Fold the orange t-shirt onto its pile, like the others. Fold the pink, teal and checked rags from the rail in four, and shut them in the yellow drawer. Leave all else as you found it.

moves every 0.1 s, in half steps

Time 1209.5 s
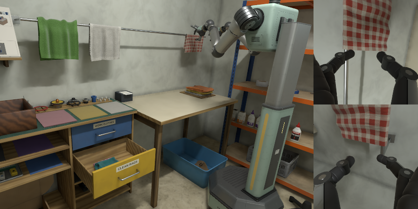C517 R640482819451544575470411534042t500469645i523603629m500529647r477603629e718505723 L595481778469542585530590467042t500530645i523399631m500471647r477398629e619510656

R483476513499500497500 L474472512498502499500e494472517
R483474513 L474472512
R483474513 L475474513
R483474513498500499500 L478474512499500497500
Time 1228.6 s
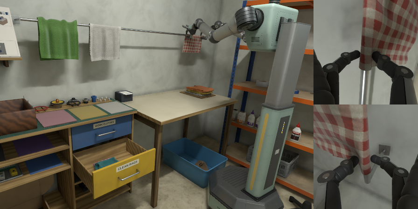C517 R622481841452547574469412536020t500478645i523599632m500516646r477599633e704479730 L579480802472544585532588465020t500520645i523401632m500483646r477401632e613485668

Rt500505500 Lt500499500m500501500
Rt500502500 Lt500496499i500499499m500505499r500498498
Rt500503499i500501499m500494498r500503497 Lt500495499i500503502m500507498r500502501
Rt500505498i500498502m500490496r500499500 Li500505504m500507498r500504503
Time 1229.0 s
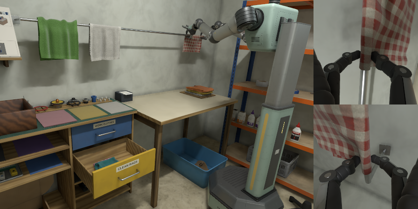C517 R623481841452547574469412536017t500481645i523600631m500516647r477598634e704479730 L579480802472544585532588465014t500517644i523403634m500485646r477404635e613485668

Ri500495504m500490497r500497502 Lt500496499i500505504m500507498r500504503
Ri500494505r500497502 L502498494i500503502r500502501
Ri500495504r500499501 Lt500496499
Ri500495503r500501500 Lm500507498r500499499
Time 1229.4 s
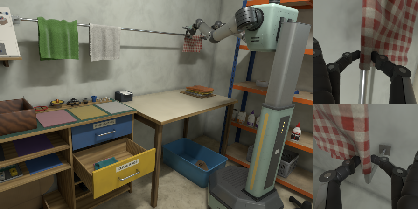C517 R623481841452547574469412536016t500481644i523594636m500515647r477591639e704479730 L579480802472544585532588465014t500516644i523411640m500485646r477412640e613485668

Ri500497502r500501499 Li500498499
Ri500498501 Lr500497498
Ri500495503r500498501
Rr500496502 Li500499499
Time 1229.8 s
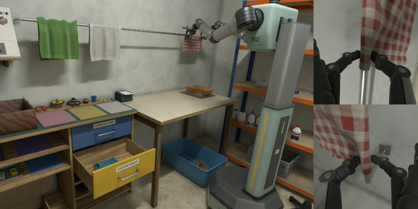C517 R623481841452547574469412536016t500481644i523589639m500515647r477590639e704479730 L579480802472544585532588465014t500516644i523409639m500485646r477412640e613485668

Ri500495503r500496503
Ri500496502r500496502 Li500501500
Li500503502
Ri500497501r500499500 Li500504502
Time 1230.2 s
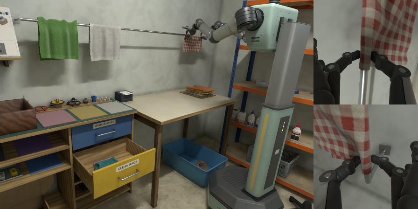C517 R623481841452547574469412536016t500481644i523584642m500515647r477585642e704479730 L579480802472544585532588465014t500516644i523411639m500485646r477411640e613485668

Ri500498501r500498501 Li500505503
Rt500506498i500498501m500487495r500496502 Lt500494498m500511496
R502498494t500507498i500497502m500486495r500495502 L502498494t500493497i500505502m500513495r500499499
R503496492i500496502r500496502 L503496492i500504502
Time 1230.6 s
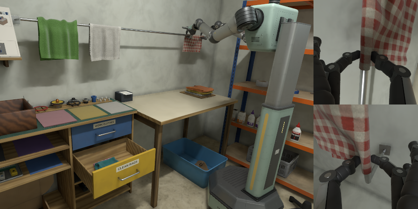C517 R623481841452547574469412536016t500482644i523581644m500515647r477581643e704480730 L579480802472544585532588465013t500516644i523417643m500485646r477412641e613485668

Rr500497502 Li500504502r500499500
R504496493m500485494r500497501 L504496490i500504502
R505494492t500507498i500498501 L505494489i500504502
Lr500501500
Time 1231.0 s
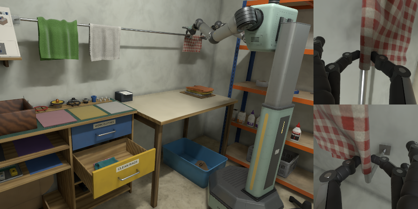C517 R623481841452547574469412536016t500482644i523579645m500516647r477578645e704480730 L579480802472544585532588465013t500516644i523421644m500485646r477412640e614485668

R506494490 L505494489r500503502
L506492487500500500500r500504502
R505494489 Lr500504502
R505494489 L508492488r500502501
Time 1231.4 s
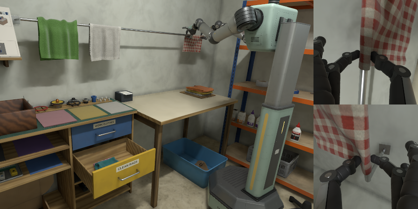C517 R623481840452547574469412536015t500482644i523578645m500515647r477578645e705481730 L579480801472545585532588465014t500515644i523422645m500484647r477416642e614486668

R505494489 L508492488r500503501
L508492488r500503501
R504498490t500507498 L506492490t500493498
R503498492 L505494492r500504502
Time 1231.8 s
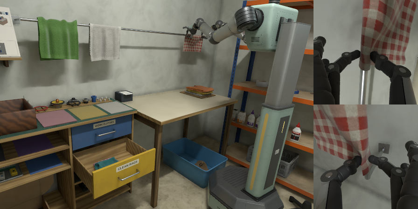C517 R624479839452547574469412535009t500485644i523578645m500512646r477578645e705482730 L580479800472544585532588465015t500517644i523422645m500484647r477419644e614486667

R502500494m500487495 L503496492
R500502496 L500500493
R498502499t500504499 L498502496
R497500498m500493498 Lt500495498m500509497
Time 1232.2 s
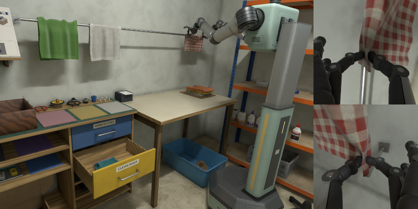C517 R625479838452547574469412535001t500487643i523578645m500506643r477578645e706482730 L582477799472544585531588465003t500511643i523422645m500491644r477422645e614487667

hold
R498500496t500504499m500493498 L495504497t500499500i500498499m500503500r500497498
R498498496t500505498m500492497 L496504495i500494497r500494497
R498498496 Li500493496r500492496
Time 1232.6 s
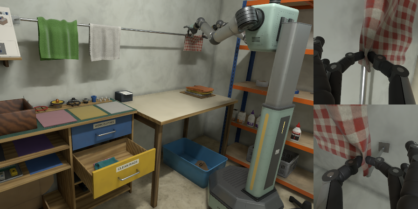C517 R625479838452547574469412536000t500487643i523578645m500506644r477578645e706482730 L582477799472544585531588465003t500511643i523420644m500491644r477420644e614487667

R499498494 L496502495t500498500m500505499
R500498496 L499502494t500497499i500499499m500507498r500499499
R500496496 Lt500496498i500502501m500508497r500502501
R502496494 L499502494t500496498i500504502m500509497r500504502
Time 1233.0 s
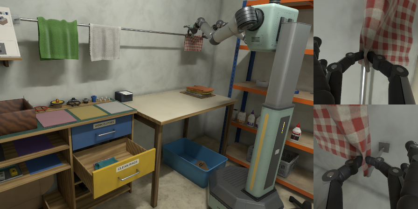C517 R625479838452547574469412536000t500487643i523578645m500505644r477578645e706483730 L582477799472544585531588465001t500510643i523417642m500492644r477417642e614488667

R502496494 L500500493t500499500i500501501m500504499r500501501
R502494494 Li500498499r500498499
R503494492 L498500492i500495498m500504499r500496498
Lt500498500i500496498r500496497
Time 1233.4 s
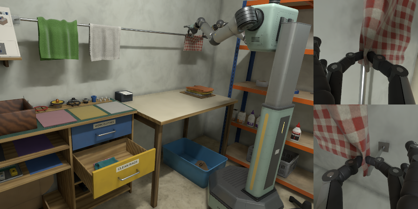C517 R626479838452547574469412536000t500487643i523578645m500505644r477578645e707483730 L582477799472544585532588465002t500511643i523416642m500492645r477416642e614489667

R500496493 L500498493i500497498r500496498
R500494493 Li500498499m500505498
R501496491 L502496494t500498499i500498499r500498499
R503496492
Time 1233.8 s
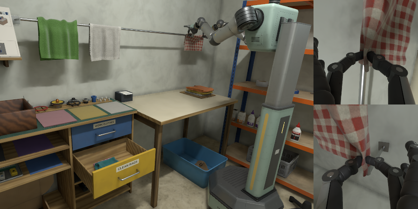C517 R626479837452547574469412536000t500487643i523578645m500505644r477578645e707484730 L582477798472544585532588465001t500510644i523412640m500492645r477412640e614489667

L503496492t500497499m500506498
R503494492 Lt500498500i500502501m500504499r500503501
L501496491t500499500m500503500r500502501
R503496492 Lm500503499
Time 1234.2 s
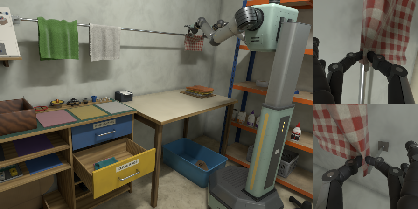C517 R627478837452547574469412536000t500487643i523578645m500505644r477578645e707484730 L583477798472544585532588465001t500511644i523413641m500492645r477414641e615490666

L502496494r500499500
R502496494 L502496494t500498499i500499499r500499499
R502496494 L503494492m500504499
R503496492 Lr500499499
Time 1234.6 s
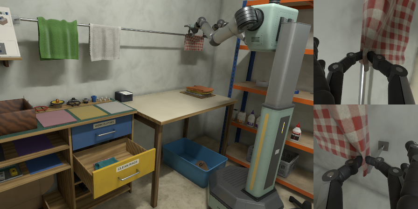C517 R627478836452547574469412536000t500487643i523578645m500505644r477578645e708485730 L583477797472544585532588465001t500511644i523413640m500493646r477413640e615490666

hold
Lt500497499
hold
hold
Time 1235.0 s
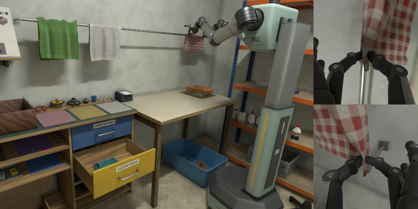C517 R627478836452547574469412536000t500487643i523578645m500505644r477578645e708485730 L583477797472544585532588465001t500511644i523412640m500493646r477412640e615490666

hold
hold
hold
hold
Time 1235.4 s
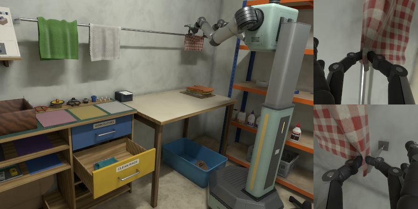C517 R627478836452547574469412536000t500487643i523578645m500505644r477578645e708485730 L583476797472544585532588465001t500511644i523412640m500493646r477412640e615490666

hold
hold
hold
hold
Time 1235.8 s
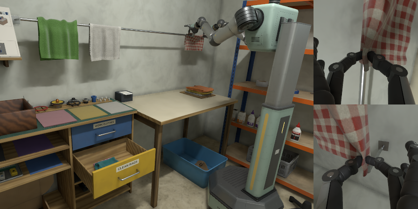C517 R627478836452547574469412536000t500487643i523578645m500505644r477578645e708485730 L583477797472544585532588465001t500511644i523412640m500493646r477412640e615490666

hold
hold
hold
hold
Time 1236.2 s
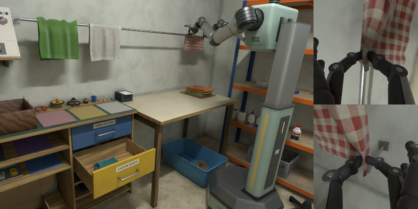C517 R627478836452547574469412536000t500487643i523578645m500505644r477578645e708485730 L583477797472544585532588465001t500511644i523412640m500493646r477412640e615490666

hold
hold
hold
hold
R504490490502500501500t500507498m500490496 L504492490t500496499m500505498
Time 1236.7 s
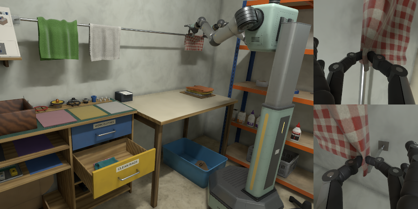C517 R627478836452547574469412536000t500487643i523578645m500505644r477578645e708485730 L583477797472544585532588465001t500511644i523412640m500493646r477412640e615490666

R509484487t500509497m500487494 L509486487502500501500t500495498i500502501m500506497r500502502
R513482483503500502500m500486493 L512482481503500502500i500504502m500507497r500504503
R517478480503500502500t500510496 L514478478503500502500i500505503r500506503
R518478479503500502500m500485493 L514480478502500504500i500504503r500504502
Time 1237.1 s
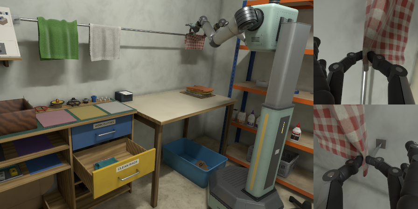C517 R630474833451545575470411534000t500488644i523578645m500505644r477578645e710488729 L586473794471543586531589466000t500511644i523416641m500493646r477416642e615493665

R516480479503502502500 L514480478504500505500i500503502r500503501
R514484478503500502500 L512482477i500503501r500502501
R515486476503500502500 L512486477503500502500i500502501
R517488477505500503500 L515488476505500503500
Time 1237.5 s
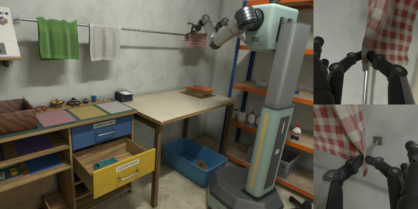C517 R633471830451542576472410532000t500488644i523578645m500505645r477578645e712492728 L588470791470540587529590468000t500511644i523419644m500493646r477419643e615496664

R518490476505500503500 L516490475504500505500
R518492476505500503500e518516497 L516492475504500505500
R518494476505500503500e521518497 L515494472505500503500
R518494476504500505500 L515496472505500503500
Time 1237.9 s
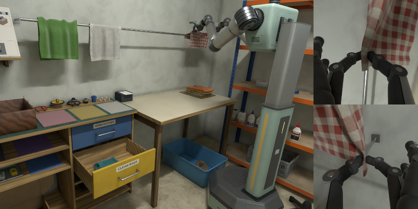C517 R637470825450538578474408528000t500488644i523578645m500505645r477578645e716497727 L592468786469536588525592471000t500511644i523419644m500493646r477419644e614501661

R517494473504500505500 L517496473505500503500
R517494473505500503500 L515496472504500505500
R517496473505500503500 L515496472504500505500
R518496471504502505500 L515496472505500503500
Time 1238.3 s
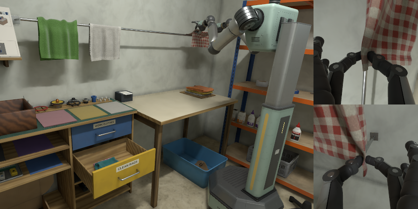C517 R641469820448534579477406525000t500488644i523578645m500505645r477578645e720503725 L596468780468532589522594474000t500511644i523419644m500493646r477419644e612506657

R517496473504500505500 L514496471505500503500
R515498472507500504500 L514496471506500506500
R513498473505500503500 L513498473504500505500
R513498473503502502500 L511500471503500502500
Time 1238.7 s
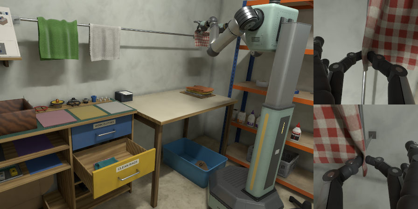C517 R644469815448529580480404522000t500488644i523578645m500505645r477578645e723508722 L599468775467528590519596478000t500511644i523419644m500493646r477419644e609510654

R512500474503502502500 L510500473503500502500
R512506474 L510504473
R512506474502502501500 L510506473502500501500
R510508473503502502500 L511510471502500501500
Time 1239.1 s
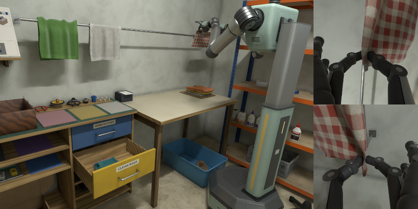C517 R647470810448527581482404521000t500488644i523578645m500505645r477578645e726512719 L602469770467525591518596480000t500511644i523419644m500493646r477419644e607512650

R510510473503502502500 L510512473502500501500
R510512473 L510514473503500502500
R509516475502502501500 L509516475
R508514477 L508516477501498503500
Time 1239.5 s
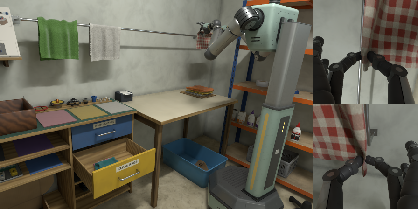C517 R649473805449525582483403519000t500488644i523578645m500505645r477578645e731517716 L604472765466524591517597481000t500511644i523419644m500493646r477419644e604516646

R507514478503502499500 L507514478
R505512482 L506510480502500501500
R504508486502502501500 L505508484e491506487
L502504489e493500493
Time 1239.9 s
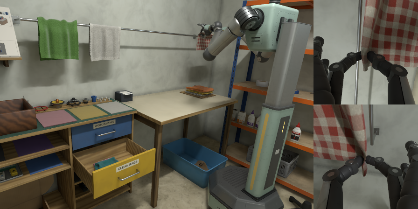C517 R650476802450524583484403518000t500488644i523578645m500505645r477578645e736519714 L605475762466523591516597482000t500511644i523419644m500493646r477419644e600517643

hold
hold
hold
hold
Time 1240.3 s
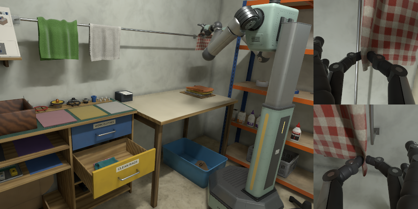C517 R651477802450524583484403518000t500488644i523578645m500505645r477578645e737519714 L605475761466523591516597482000t500511644i523419644m500493646r477419644e599516643

hold
hold
hold
hold
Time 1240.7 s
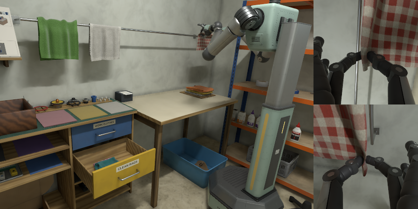C517 R651477802450524583484403518000t500488644i523578645m500505645r477578645e737519714 L605475761466523591516597482000t500511644i523419644m500493646r477419644e599516643

hold
hold
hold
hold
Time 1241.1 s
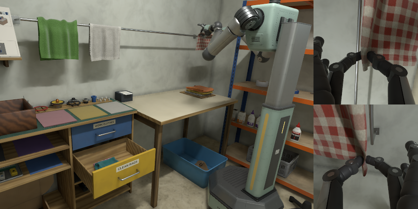C517 R651477802450524583484403518000t500488644i523578645m500505645r477578645e736519714 L605475761466523591516597482000t500511644i523419644m500493646r477419644e600516643

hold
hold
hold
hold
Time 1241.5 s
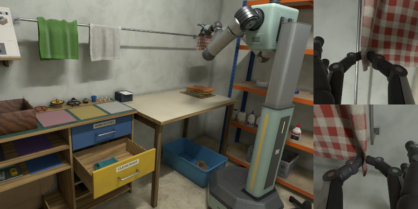C517 R651477802450524583484403518000t500488644i523578645m500505645r477578645e736519714 L605475761466523591516597482000t500511644i523419644m500493646r477419644e600516643

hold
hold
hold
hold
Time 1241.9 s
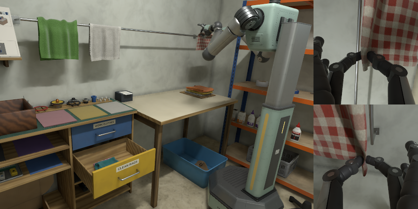C517 R651477802450524583484403518000t500488644i523578645m500505645r477578645e736519714 L605475761466523591516597482000t500511644i523419644m500493646r477419644e600516643

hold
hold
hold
R494504494500498500500 L496506491500498500500
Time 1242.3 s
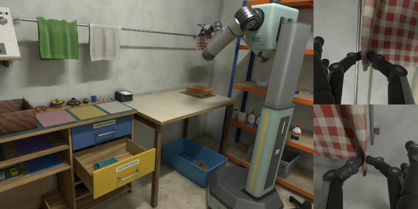C517 R651477802450524583484403518000t500488644i523578645m500505645r477578645e736519714 L605475761466523591516597482000t500511644i523419644m500493646r477419644e599516643

R489514491500496500500 L495516485500496500500
R485524486498496499500 L493524481500494500500
R484528485499494497500 L491526477498492499500
R484530485499494497500 L492528476498492499500
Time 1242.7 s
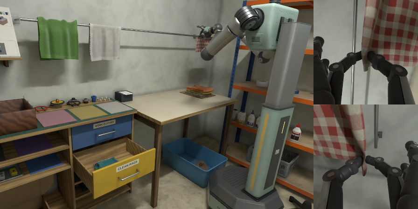C517 R648482800448525582483403518000t500488644i523578645m500505645r477578645e737520712 L604480758462523590517597482000t500511644i523419644m500493646r477419644e595516640

R485528486498494499500 L492530476498492499500
R486530484498494499500e510506495 L494530475498492499500
R485532483498494499500 L494530475498492499500
R486528484498494499500 L493530477498492499500
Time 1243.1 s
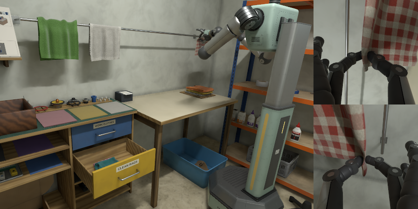C517 R645489797444526579481404519000t500488644i523578645m500505645r477578645e740522710 L602488754457525587519597482000t500511644i523419644m500493646r477419644e590514638

R485528486498494499500 L493528477498492499500
R486530484499494497500 L494530475498492499500
R486532484499494497500 L496530476498492499500
R488530485500494500500 L496528476498492499500
